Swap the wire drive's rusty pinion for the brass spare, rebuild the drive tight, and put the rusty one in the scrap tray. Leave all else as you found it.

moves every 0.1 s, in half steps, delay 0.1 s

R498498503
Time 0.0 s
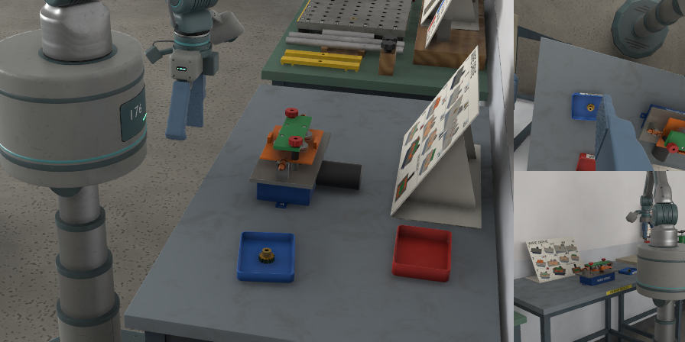C528 R471672608500600500526500596090e433537659

B500496500
B500485500
B500471500
B500457500
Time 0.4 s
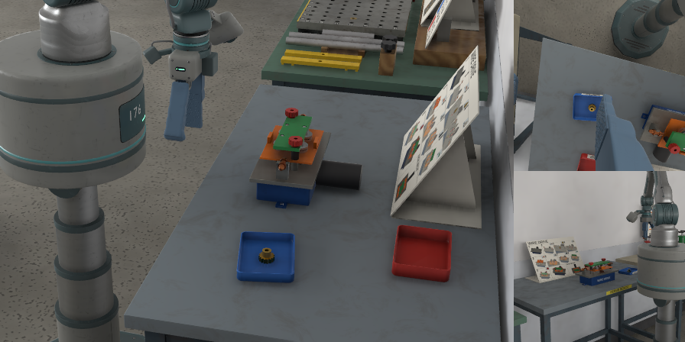C528 R470672604500600500526500596090e431537654

B500447499
B500440499
B500437500
B500438500
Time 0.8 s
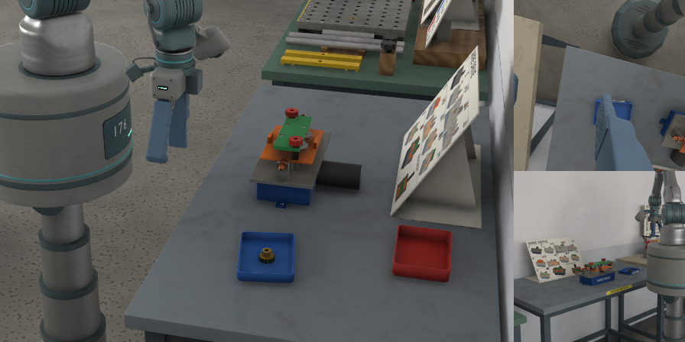C528 R463672580500600500526500596090e425537631

B499444499
B499454499
B500466500
B500480500
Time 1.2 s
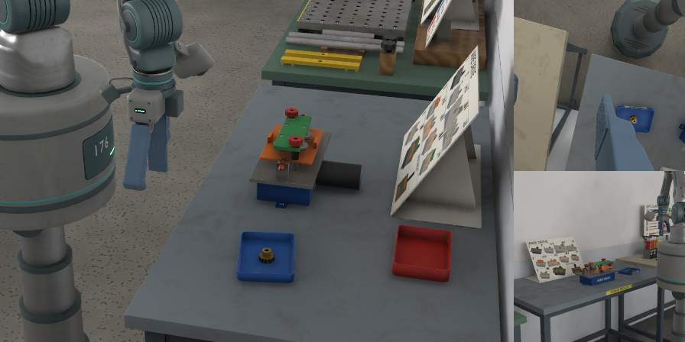C528 R458672560500600500527499596090e420537612

R501496506
hold
hold
hold
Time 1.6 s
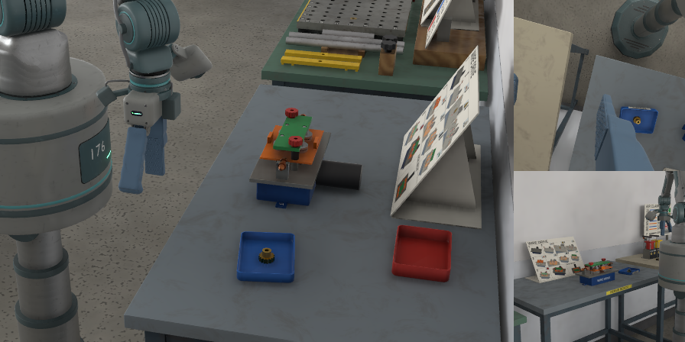C528 R458672560500600500526500596090e419537610

hold
R499496502
hold
Re497506505
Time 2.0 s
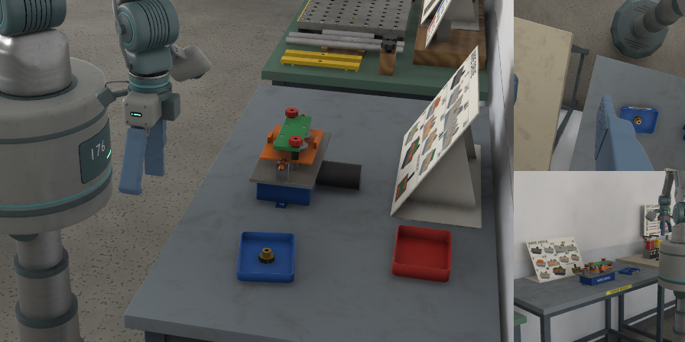C528 R458672559500600500527500596090e419537610

Re496512507
Re493516510
Re492516512
Re491520513
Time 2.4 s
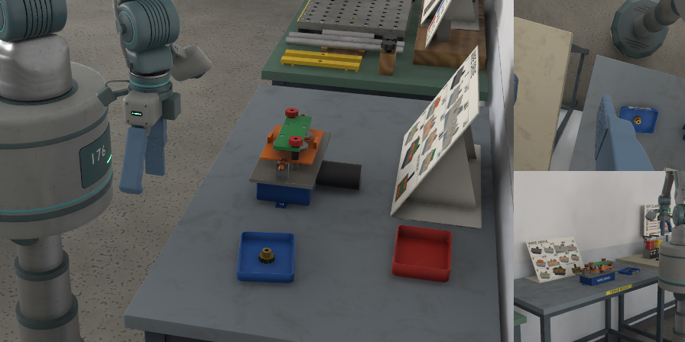C528 R458672559500600500527500596090e418539613

Re490522515
R498496503e487526516
Re486528517
Re486532517
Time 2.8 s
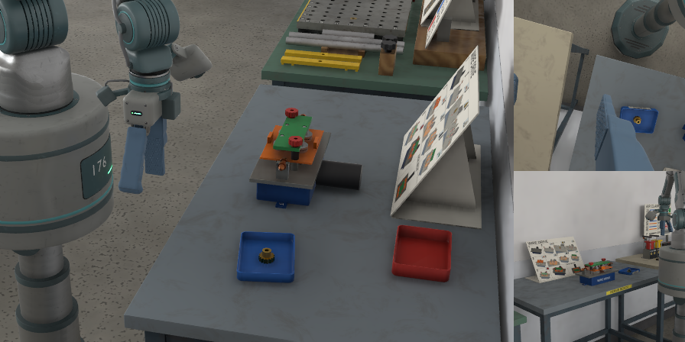C528 R458672560500600500527500596090e415544616

R499496502e486534517
Re486534517
Re486534517
Re489534517
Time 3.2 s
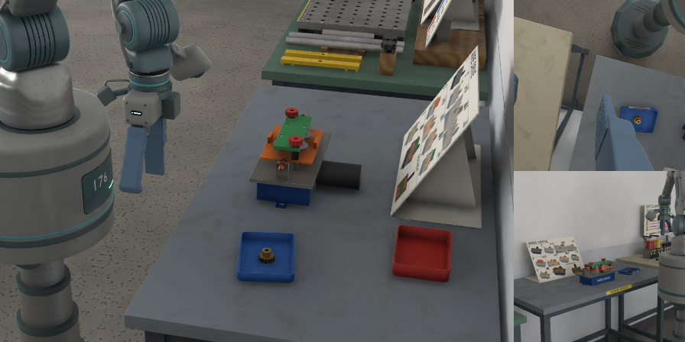C528 R458672559500600500527500596090e411551621

Re489534517
Re490536515
Re490538515
Re490538515
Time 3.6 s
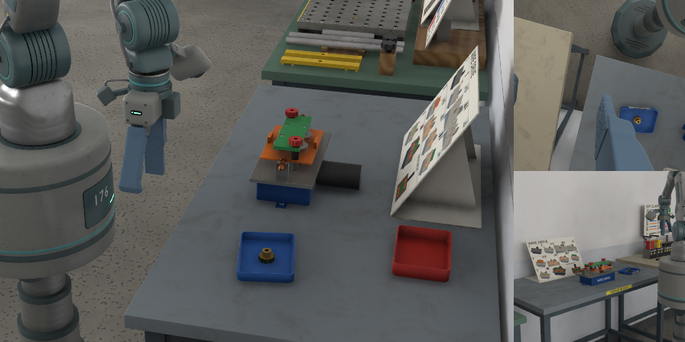C528 R458672559500600500527500596090e409558624

Re490538515
Re491538513
Re492538512
Re493536510
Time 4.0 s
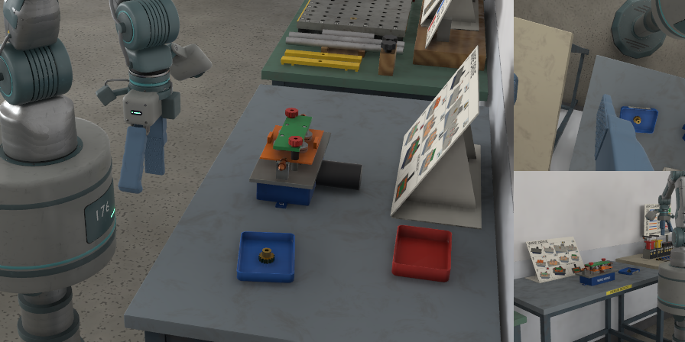C528 R458672559500600500526500596090e406566628

R499500502e496530507
Re497522505
Re498518503
hold
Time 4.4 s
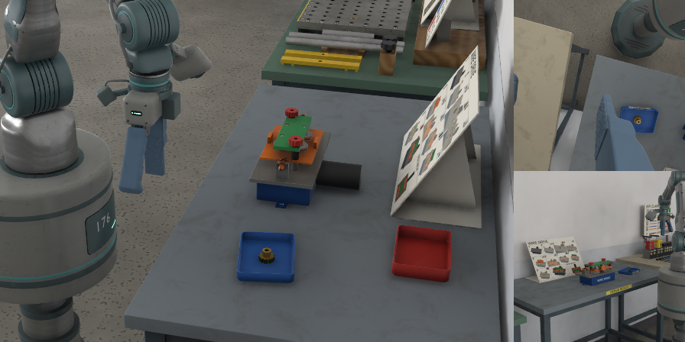C528 R458672559500600500526500596090e405571629

R498500503e500510500
hold
hold
hold
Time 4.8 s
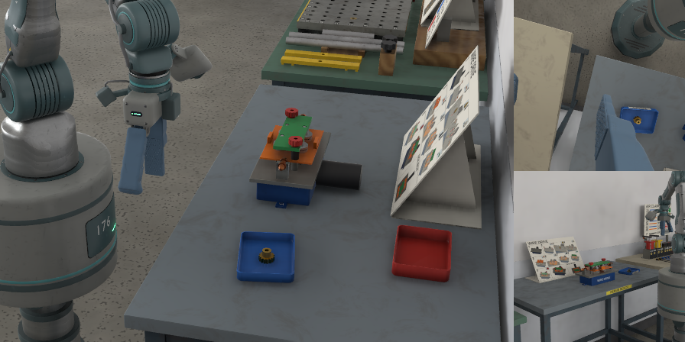C528 R458672559500600500526500596090e405572629

R509502520500512500460
R520506539500526500460
R536512562500542500460
R546516575498552499500
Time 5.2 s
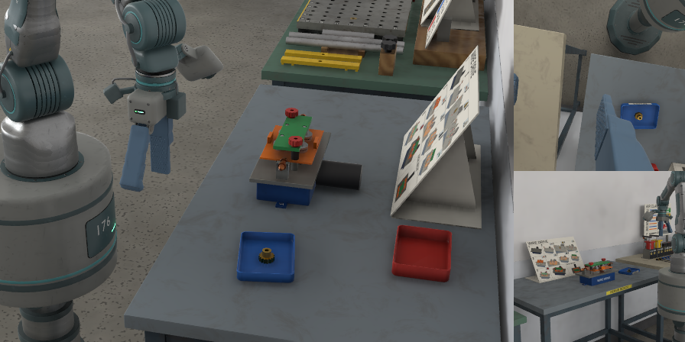C528 R463674568500600500547500588061e405571632

R553518587500560500466
R554518593501564498500
R556520594501564498500
R556522594499564497500
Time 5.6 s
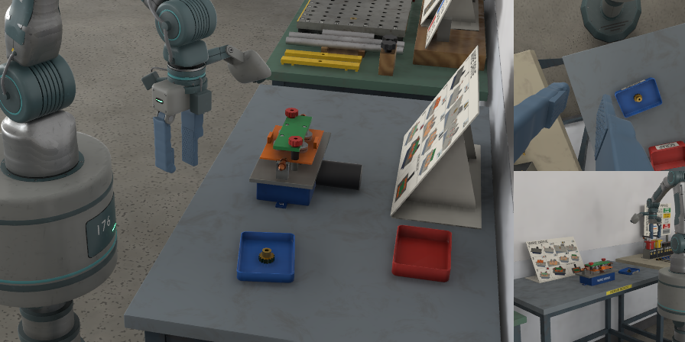C528 R473678584499600500578501563040e407571636

R557522592499566497500
R556520594501566498500
R556520594501564498500
R556520594501564498500
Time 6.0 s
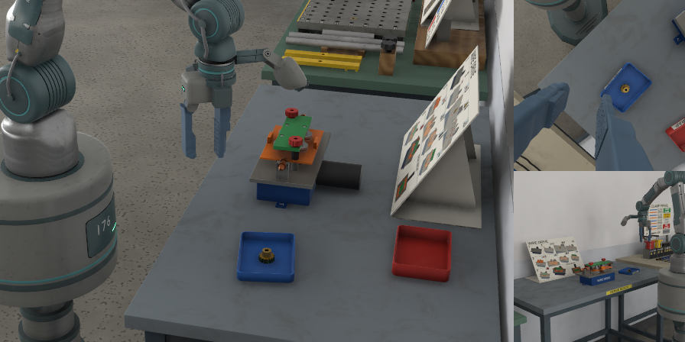C528 R486683605499600500599501515040e411571640

R557520592499566497500
R557520592499566497500
R557522592501564498500
R555522591501564498500
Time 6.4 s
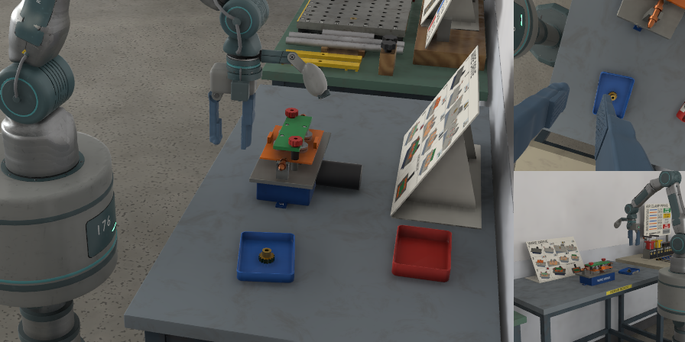C528 R497687622499600499597501474040e419573643

R557520592501566498500
R557520592501566498500
R557520592502564497500
R555522591501564498500
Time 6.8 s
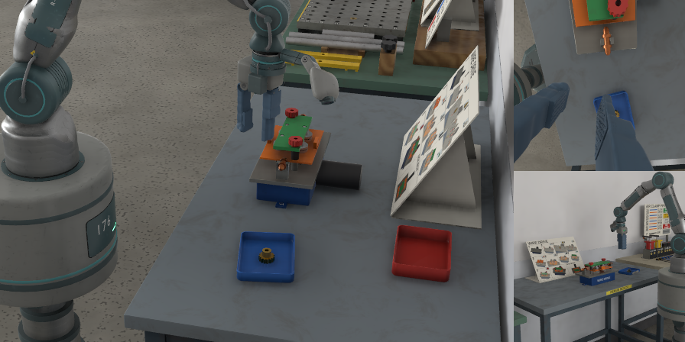C528 R508692641499600500574500433040e429577648

R553520587501562498500
R549518579501558498500
R538512563501546498500
R527508544501532498500
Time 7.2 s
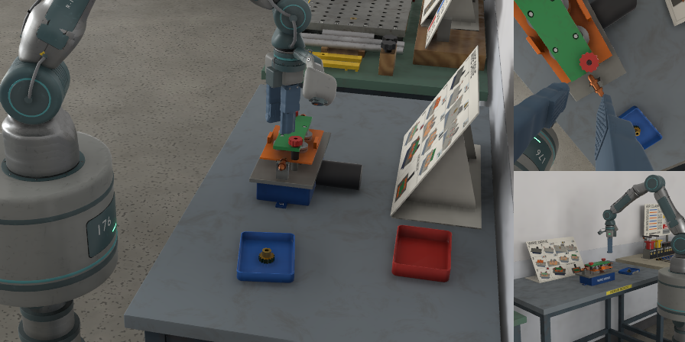C528 R518696657499600499541500409040e438581654

R512504522501516498500
hold
R498496499
hold
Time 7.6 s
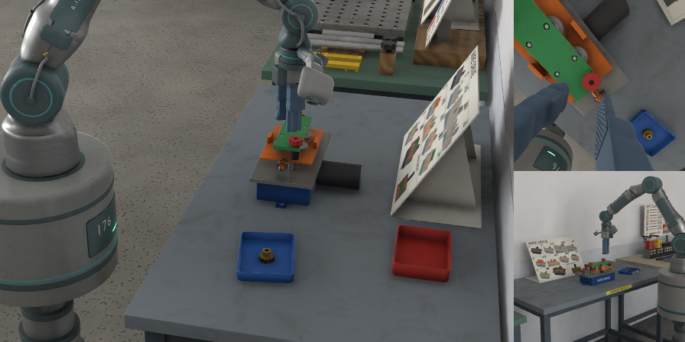C528 R520697660500600500535500406040e440582655

R500498500
R511504505
R521512509
R520530510
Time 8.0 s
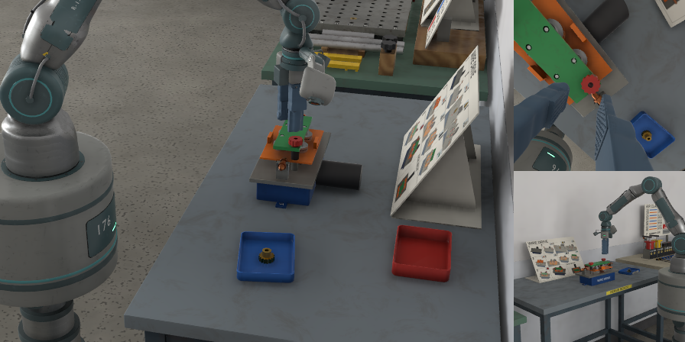C528 R523698661500600500535500406040e442584655

R510546507
R502544501
R498534499
R496518499
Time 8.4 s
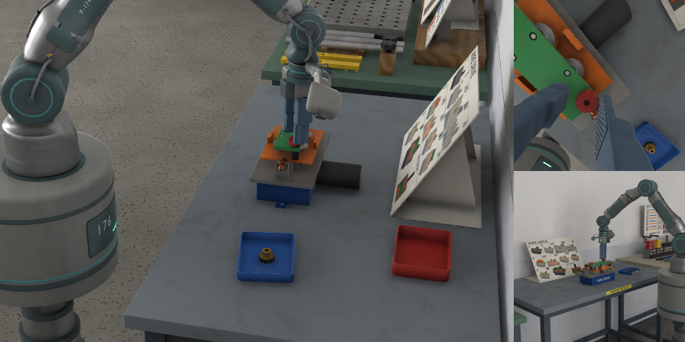C528 R525708662500600500535500406040e447587656

R495506504
hold
hold
hold
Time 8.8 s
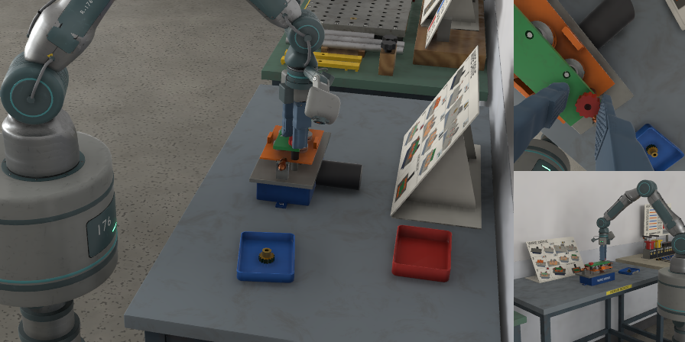C528 R524708663500600500535500406040e448588656

R498496499500502500460
hold
hold
hold
hold
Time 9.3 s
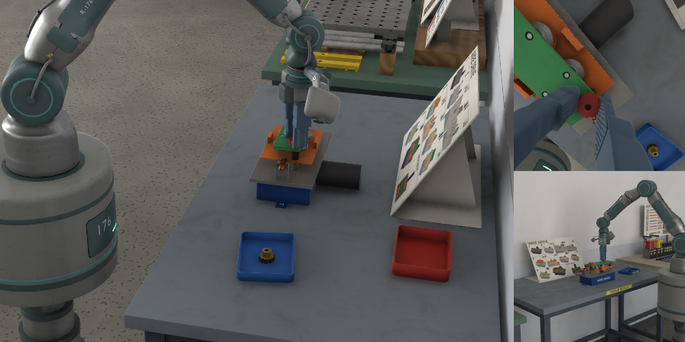C528 R524708663500600499534499406027e448588657

hold
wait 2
R502498501503450499500
R507498504503400499500
R506498509502376501500
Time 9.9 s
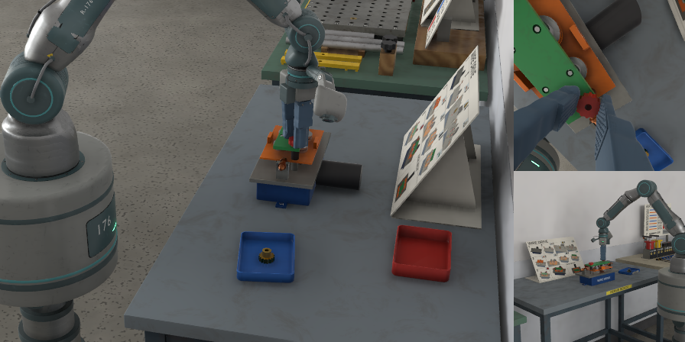C528 R526708664500600499571499430027e448588657

R503496509502376501500
R503496509502376501500
R501496510502376501500
R498496511502374501500
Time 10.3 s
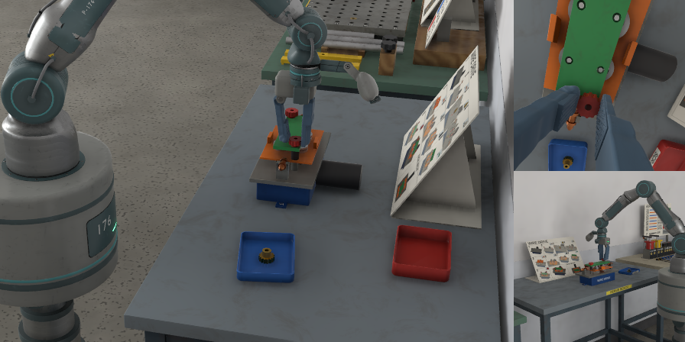C528 R526708666501600499600499500027e449588658

R495496508502374501500
R493496507501376503500
R491496506501376503500
R491496503501374503500
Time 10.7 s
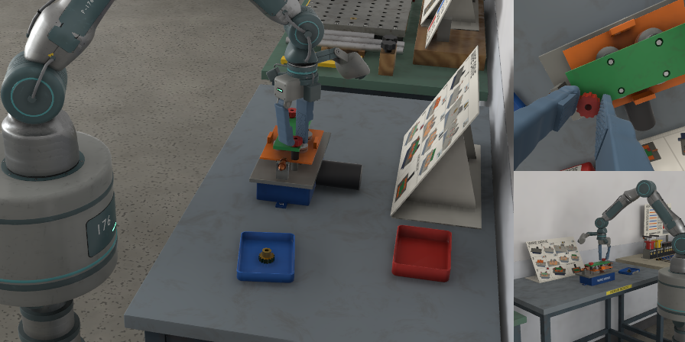C528 R525708669501600500563499577027e448588659

R490496501499374502500
R489496498499376502500
R491496496499376502500
R492496495497374501500
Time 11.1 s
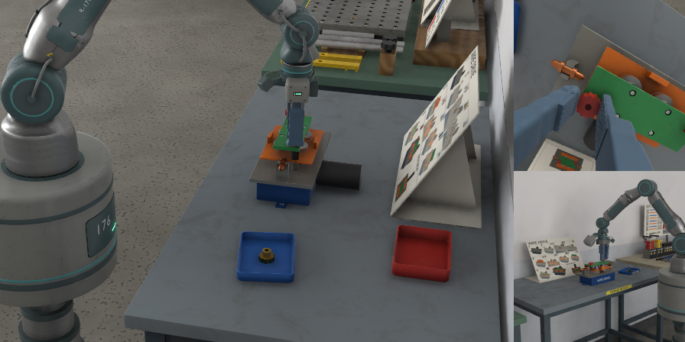C528 R522708669500600501480499598026e446587659

R491496492498374499500
R495496490498376499500
R496496488498376499500
R499496487498376499500
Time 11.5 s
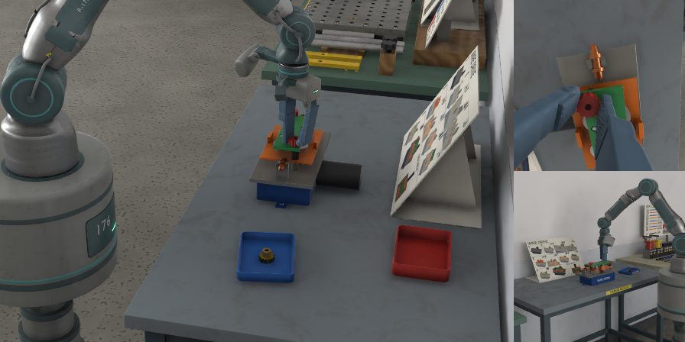C528 R519708667500600501407499536026e445586658

R502496487498374499500
R503496488498374499500
R505496489498376499500
R508496491499376497500
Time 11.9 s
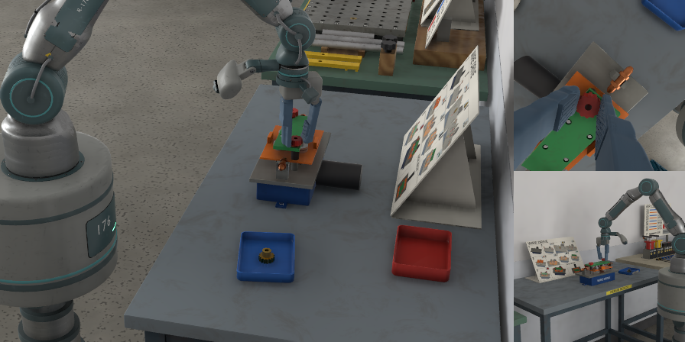C528 R520708664499600500409500459026e445586657

R510496492499376497500
R510496495501376498500
R509496497501384498513
R506498499501426498500
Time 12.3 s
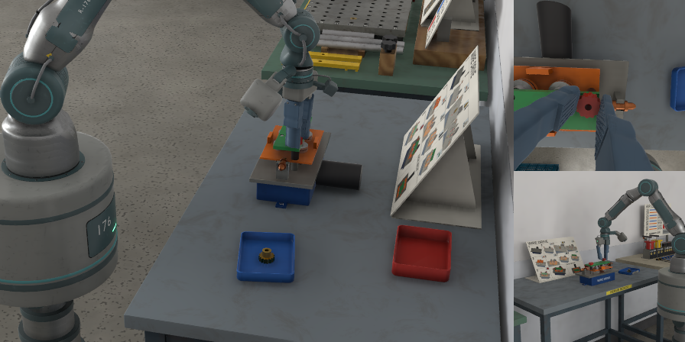C528 R522708663499600500472500404026e446587656

R500498500499472497500
R500498500499496497500
hold
hold
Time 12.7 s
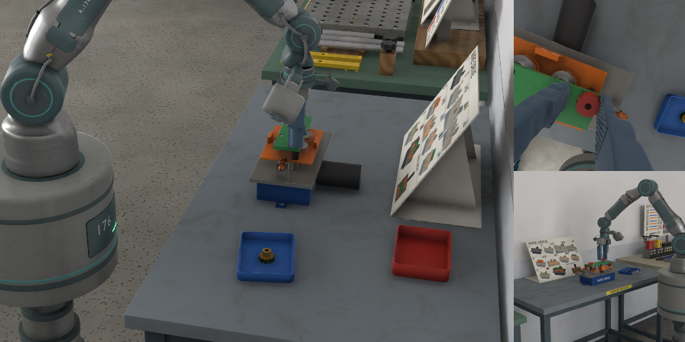C528 R523708662500600500486499401040e446587656

R490498501501550498500
R483498501501600498500
R480498506500624500500
R485496509502624501500
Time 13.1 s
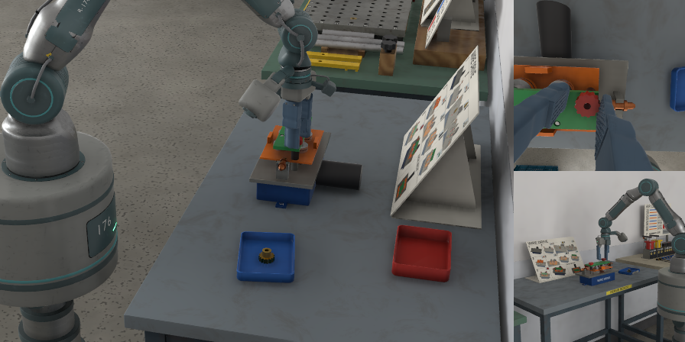C528 R520708663500600500427500432040e445586656

R489498514502624501500
R492498516500624500500
R495498518500624500500
R499498516500624500500
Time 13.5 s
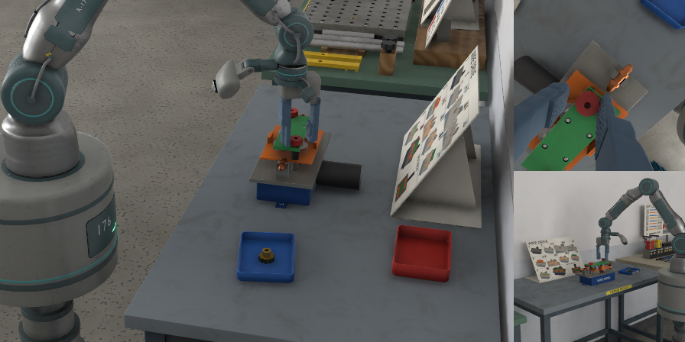C528 R519708666500600499400500503040e444585658

R503498514503624499500
R506498513503622499500
R508496513501622498500
R512496510500622500500
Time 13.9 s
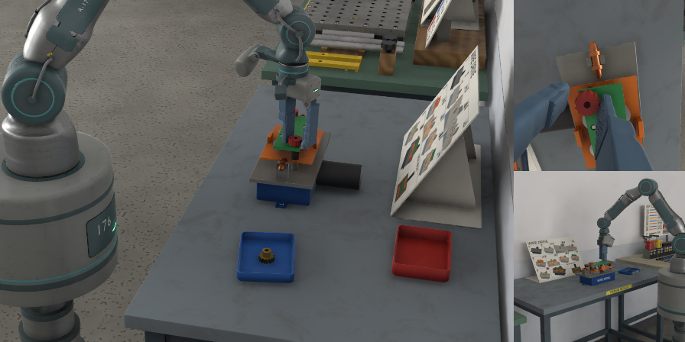C528 R521708669500600500439500580040e445586659

R516496505501624498500
R516498501501624498500
R514498497501622498500
R513498494501622498500
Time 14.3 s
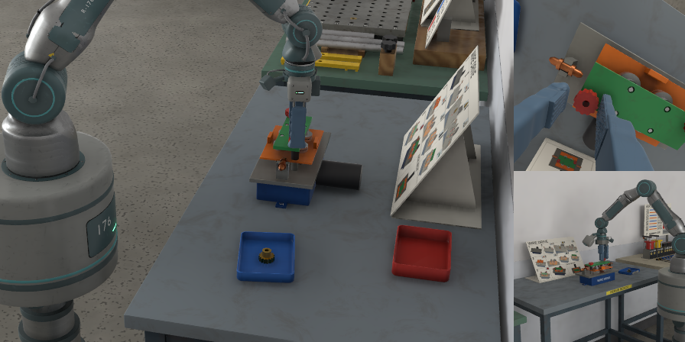C528 R524708670500600500524500597040e448588660

R512498489501622498500
R511498486500624500500
R508498484498624499500
R504498483498622499500
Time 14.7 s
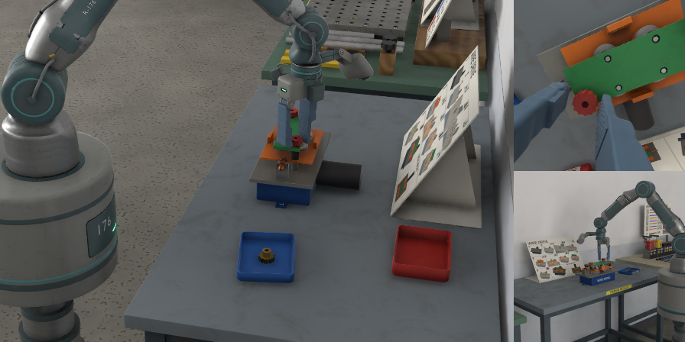C528 R527708668499600500591500542040e450589659

R500496481498622499500
R496496481498622499500
R493498481498622499500
R488498485498624499500
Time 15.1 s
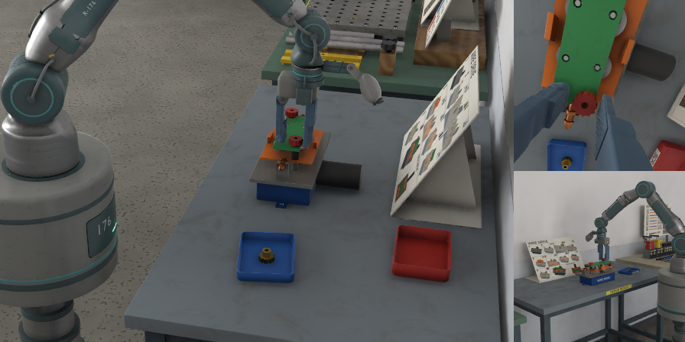C528 R527708664500600500590500457040e449589657

R483498489500624500500
R482496495500614500460
R487496498500572500500
R493498500500528500500
